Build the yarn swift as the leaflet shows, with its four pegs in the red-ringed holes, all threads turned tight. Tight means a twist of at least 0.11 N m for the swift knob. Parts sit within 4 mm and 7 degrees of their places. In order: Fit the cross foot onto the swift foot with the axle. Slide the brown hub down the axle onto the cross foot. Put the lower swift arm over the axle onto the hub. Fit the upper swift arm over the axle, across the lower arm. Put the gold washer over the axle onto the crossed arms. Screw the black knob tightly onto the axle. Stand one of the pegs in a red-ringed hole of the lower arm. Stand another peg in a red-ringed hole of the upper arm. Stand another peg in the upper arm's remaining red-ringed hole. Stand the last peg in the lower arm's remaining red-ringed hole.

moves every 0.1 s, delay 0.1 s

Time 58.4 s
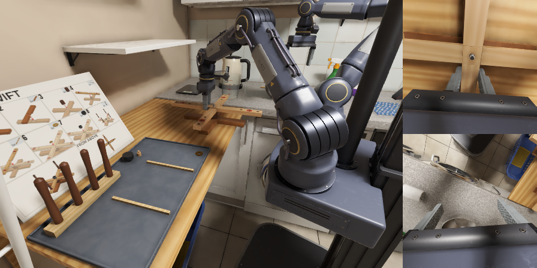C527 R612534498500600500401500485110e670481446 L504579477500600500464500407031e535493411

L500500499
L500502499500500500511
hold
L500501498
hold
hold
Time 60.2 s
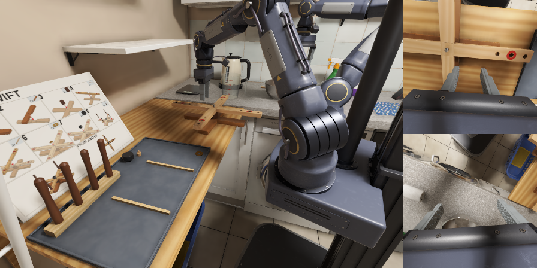C527 R612534498500600500401500485110e670481446 L500561457500600500464500407042e537479392

L491500448
L492505448
L493509449
L494513449
L495517450
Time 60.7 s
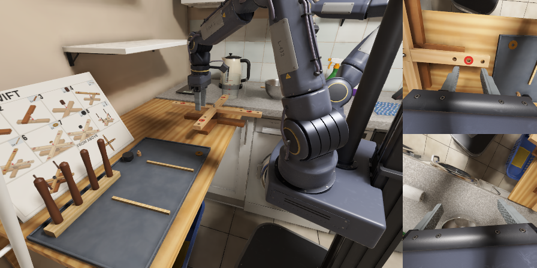C527 R611534498500600500401500485110e670481446 L496565429500600500464500407042e537471372

L496521452500499500500
L497524454
L498527455
L499530461
L500533467
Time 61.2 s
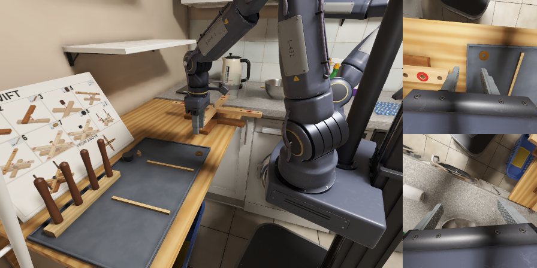C527 R611534498500600500401500485110e670481446 L494579405500600500465500406042e535470361

L501528479
L501519489
L501510495
hold
hold
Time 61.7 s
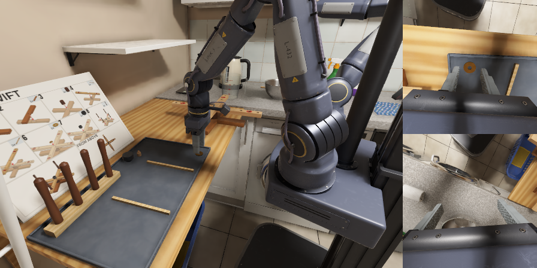C527 R611534498500600500401500485110e670481446 L495588399500600500465500406042e532471362

L500499500
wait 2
L501500500
hold
L500500500
hold
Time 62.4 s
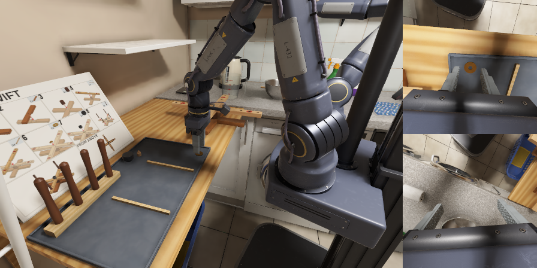C527 R611534498500600500401500485110e670481446 L495588400500600500465500406042e532472363

hold
hold
L500503499
L500507499
L500511499
L500512499500500500460
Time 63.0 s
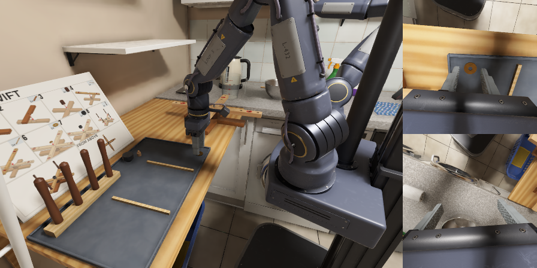C527 R611534498500600500401500485110e670481446 L495591400500600500465500406042e531472365

L500509499500500500460
L500504499500500500460
L501501499500500500468
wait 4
L500499499
L501490500
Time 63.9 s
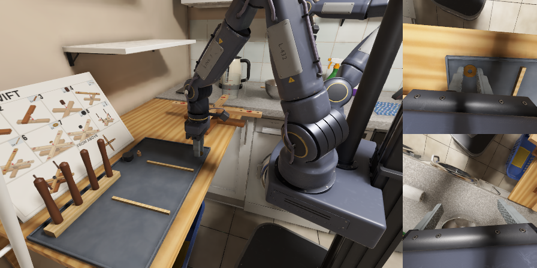C527 R611534498500600500401500485110e670481446 L494594400500600500465500406025e530473366

L503479503
L509470512
L514466523
L517469534
L517474542
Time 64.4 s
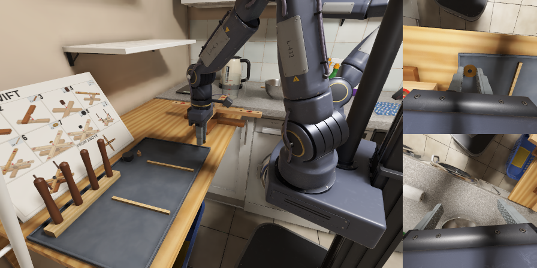C527 R612534498500600500401500485110e670481446 L499580407500600500465500406025e537470362

L516479546
L514484547e508502528
L513487550
L510489550
L508492551
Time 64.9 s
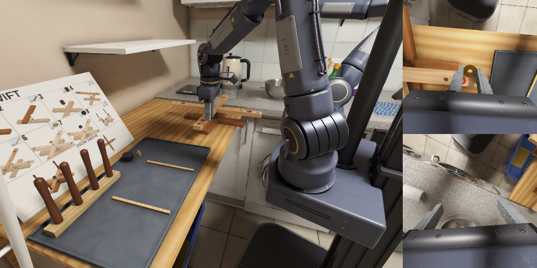C527 R612534498500600500401500485110e670481446 L506570433500600499465499406025e540472378

L506494552
L504496552
L503498551
L502502549
L501504545
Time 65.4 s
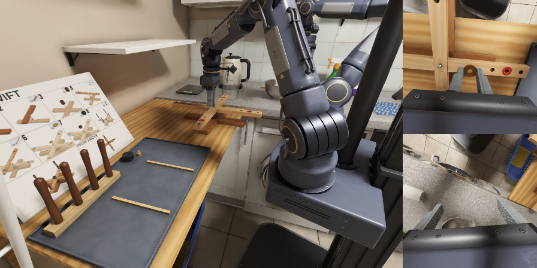C527 R611534498500600500401500485110e670481446 L508568462500600499465499406025e539482399

L500506533
L499507520
L500505509
hold
hold
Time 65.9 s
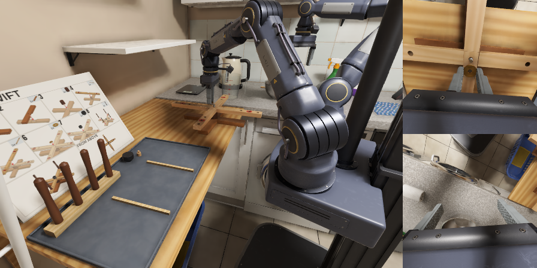C527 R611534498500600500401500485110e670481446 L508572476500600500465500406025e539489408

hold
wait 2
L499499498
L499498497
hold
hold
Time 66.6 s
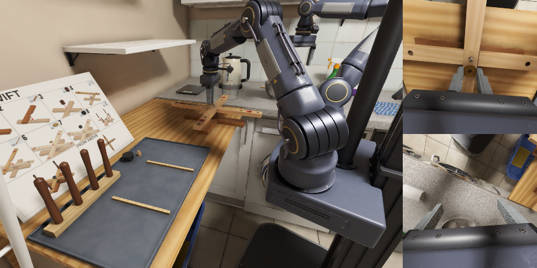C527 R612534498500600500401500485110e670481446 L508571476500600500465500406025e538489407

hold
L505500497
L509500495
L510500494
L508501495
L504504497
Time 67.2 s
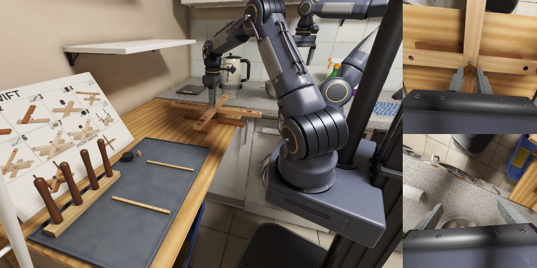C527 R612534498500600500401500485110e670481446 L511572474500600500465500406025e540487406

L502507498
L501509498
L500509498
L501505499
hold
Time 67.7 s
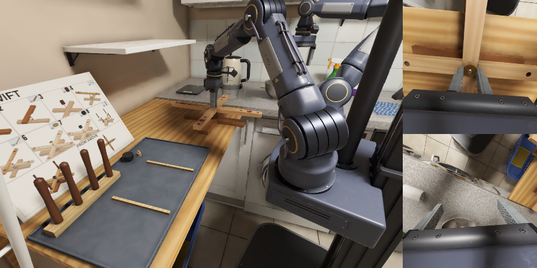C527 R611534498500600500401500485110e670481446 L512576474500600500465500406025e540487407

L500501499
L499501498
L500499497
L501499497
hold
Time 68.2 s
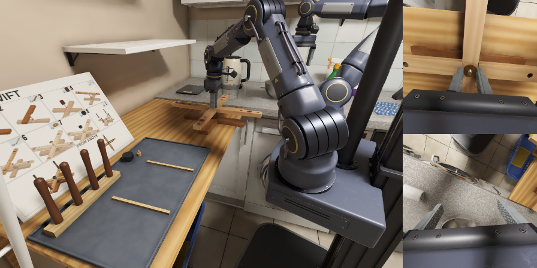C527 R612534498500600500401500486110e670481446 L512576474500600500465500406025e540487407

L500500499
hold
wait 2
L500500499500500500513
hold
hold
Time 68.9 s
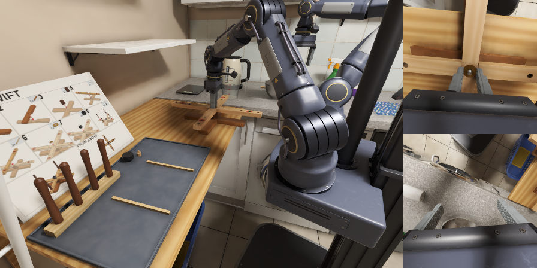C527 R612534498500600500401500485110e670481446 L512577474500600500465500406025e540488407

L500499499
hold
hold
L500493497
L500483497
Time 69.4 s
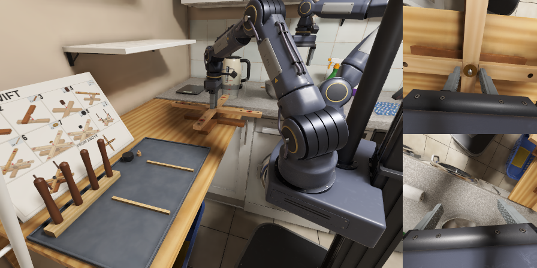C527 R611534498500600500401500485110e670481446 L512575474500600500465500406038e540487407

L497472494500499500500
L493462488500498500500
L486460480501497500500
L479464471501496500500
L474474463500495500512
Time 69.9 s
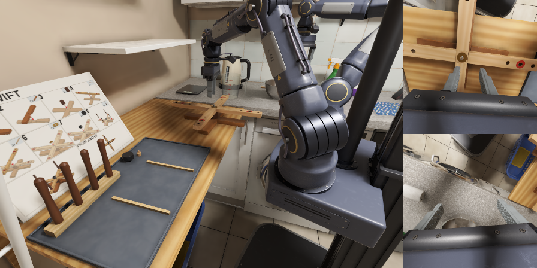C527 R612534498500600500401500485110e670481446 L506557465500600501469501405038e540480397

L471484461499496500500
L468493460499496500500
L467499459500496500500
L465503459500496500500
L465506460500496500500
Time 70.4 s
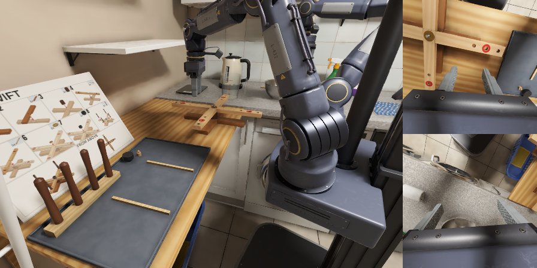C527 R611534498500600500401500485110e670481446 L489554444500600500477500403050e534476383

L465509460500495500500
L466511462500495501500
L466513463500496501500
L465515464500496500500
L464517464500496500500e485507497
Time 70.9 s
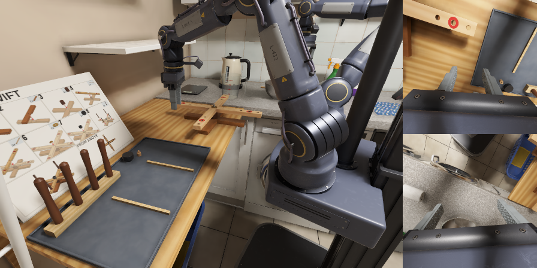C527 R611534498500600500401500485110e670481446 L469561423500600500485500401050e526477376

L466517466500496500500
L466518466500496500500
L466519467500496501500
L466520467500496501500
L465521467500497500500
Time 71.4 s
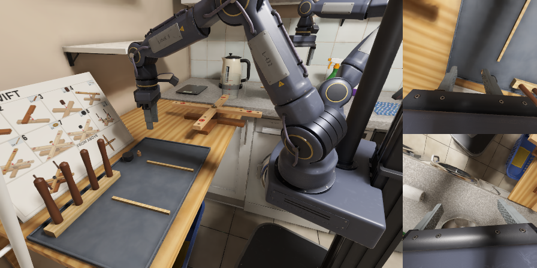C527 R611534498500600500401500485110e670481446 L451571405500600500493500400050e516482374

L466523469500498500500
L467524471
L473521477
L482516485
L491510491
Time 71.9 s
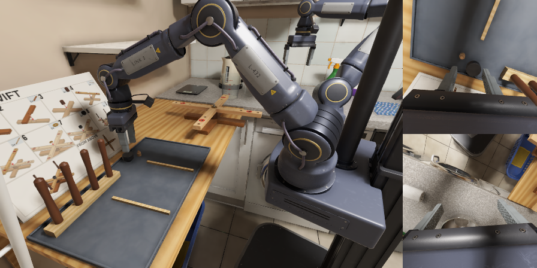C527 R611534498500600500401500485110e670481446 L434584391501600500494500400050e504492372

L497504496
hold
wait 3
L501499500
L502499501
hold
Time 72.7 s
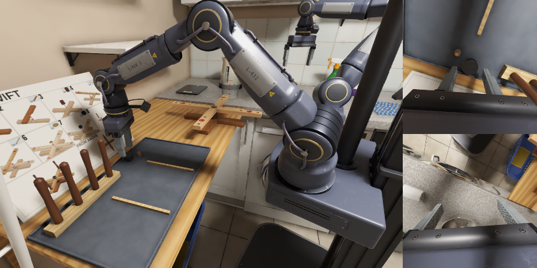C527 R611534498500600500401500485110e670481446 L434584391500600500494500400050e503493372

hold
hold
L501502499
L501506498
L501511498
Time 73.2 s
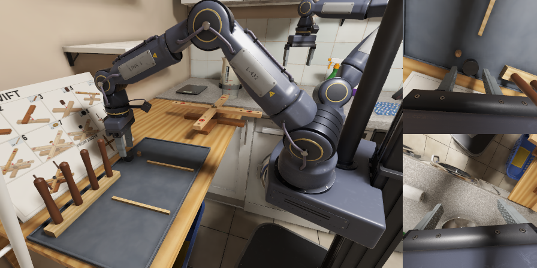C527 R611534498500600500401500485110e670481446 L434586391500600500494500400050e503493373

L501514499
L501512500
L500508500500500500460
L500505499500500500460
L500503499500500501460
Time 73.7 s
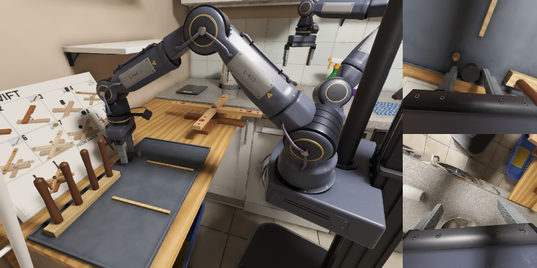C527 R611534498500600500401500485110e670481446 L434592391500600500494500400050e501496373

hold
L501499499500500500460
L501499499500500500490
L501499500500500500490
L501499500500500500490
L501497499
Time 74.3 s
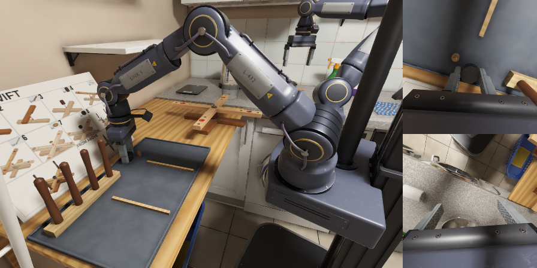C527 R611534498500600500401500485110e670481446 L434592391500600500494500400035e501496373

L501488499
L502478501500498500500
L507470506500494500500
L513467511500489500500
L519470515500485500500
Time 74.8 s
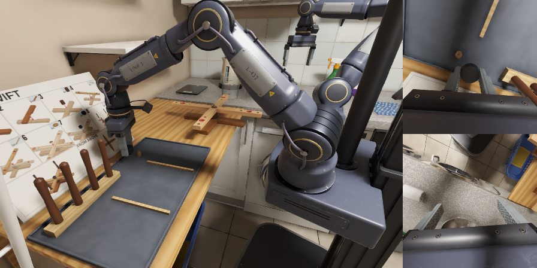C527 R611534498500600500401500485110e670481446 L436582392500600500501500400035e506490373

L522475518500483500500
L524481520500483500500
L525484521500482499500
L526486523500482499500
L527488523500482500500
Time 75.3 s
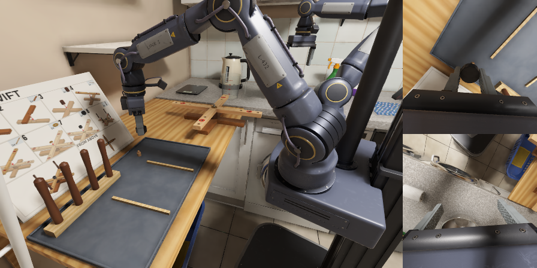C527 R611534498500600500401500485110e670481446 L450570405500600500536500407035e517483377

L527490523500482500500
L527492524500482500500
L527493523500482500500
L527494524501482500500
L527495523500482500500e519496513
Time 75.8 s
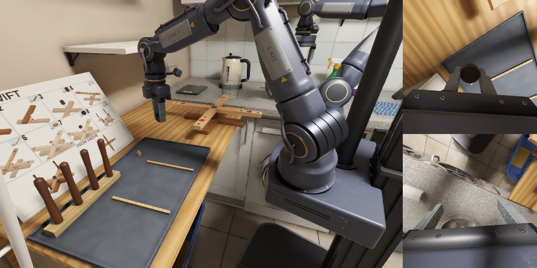C527 R611534498500600500401500485110e670481446 L463566417500600500563500422035e527478382

L528496524500482500500e520497515
L528497524500482500500
L527497524500482500500
L527498524500482500500
L526499524501482500500
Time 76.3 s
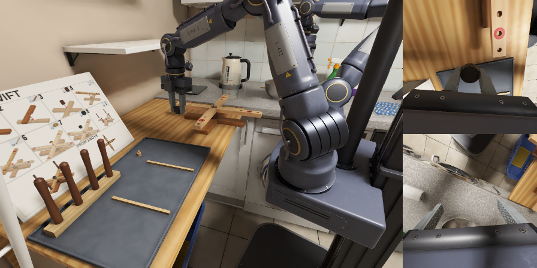C527 R611534498500600500401500485110e670481446 L477564431500600499585500448035e538477389

L527499524501482500500
L527499524500482500500
L528500525500482500500
L527501525501482500500
L527502525501482500500
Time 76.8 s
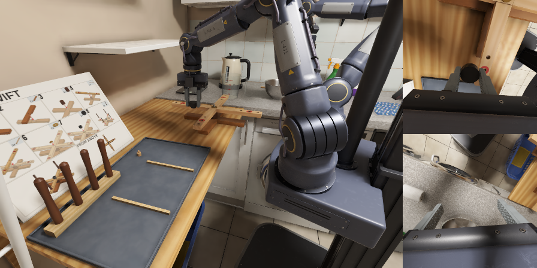C527 R611534498500600500401500485110e670481446 L493564447500600500599500484035e548479397

L526502524500482500500
L526502524500483499500
L527503524500483499500
L525504524501485500500
L524506522501488500500
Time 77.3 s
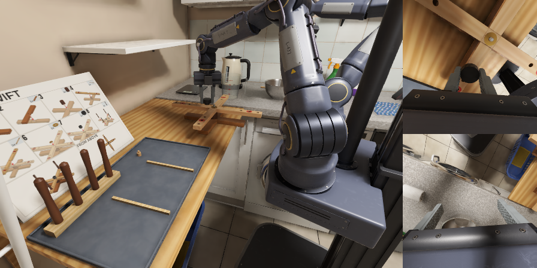C527 R612534498500600500401500485110e670481446 L506566460500600499599500513035e557483406

L520507519500492500500
L514507513500496500500
L507504506
hold
hold
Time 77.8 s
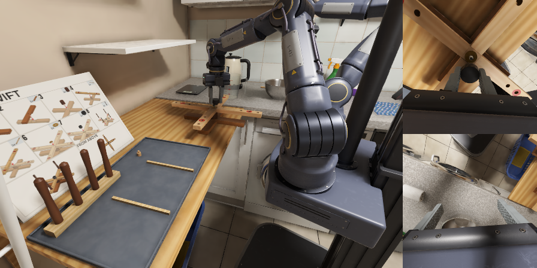C527 R612534498500600500401500485110e670481446 L514570468500600500597500523035e560486410

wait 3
L500499498
hold
L500499498
hold
hold
L499500504
L498500510
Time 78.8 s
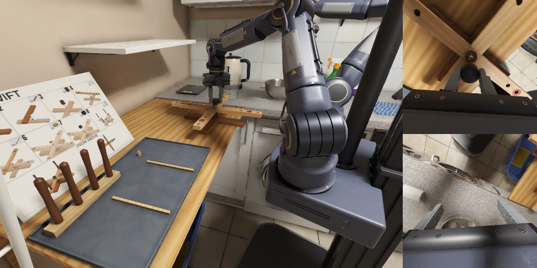C527 R612534498500600500401500485110e670481446 L514569468500600500597500523035e560487410

L498501511
L498501509
L499502505
L500503501
L500504499
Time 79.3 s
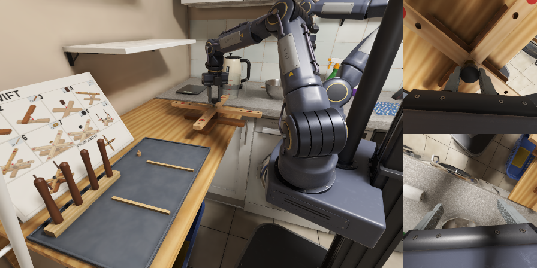C527 R611534498500600500401500485110e670481446 L513571473500600500597500523035e558490414

L500504499
L500504499
L500503499
hold
hold
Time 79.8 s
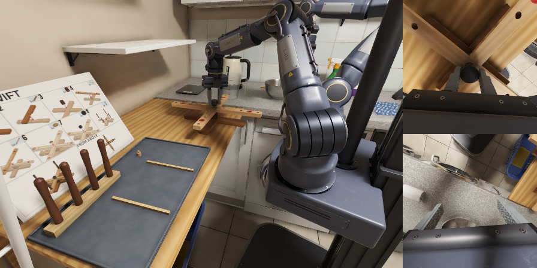C527 R612534498500600500401500485110e670481446 L513573473500600500597500523035e558490414

L500499499500522500500
L500500498500544500500
L500500499500552500500
L500500499500553500500
L500500498500551500500
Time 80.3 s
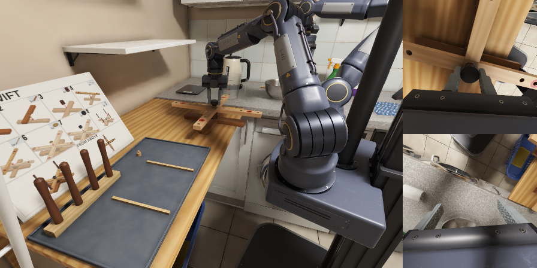C527 R611534498500600500401500485110e670481446 L512573473500600500593500463035e552488411

L501500498500553500500e488497494
L501500498500553500500
L501500498500553500500
L501500498500553499500
L501500498499553499500
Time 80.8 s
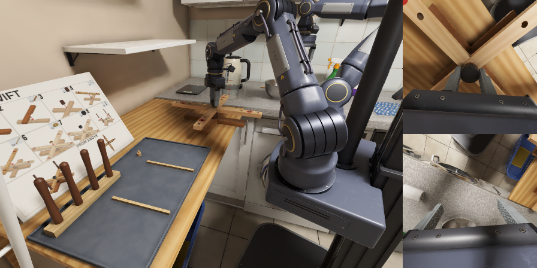C527 R612534498500600500401500485110e670481446 L512573474499600500509501400035e545486407

L501500498499551500500
L501500497500552500500
L501500497499552499500
L500500497499552499500
L500500497500552500500
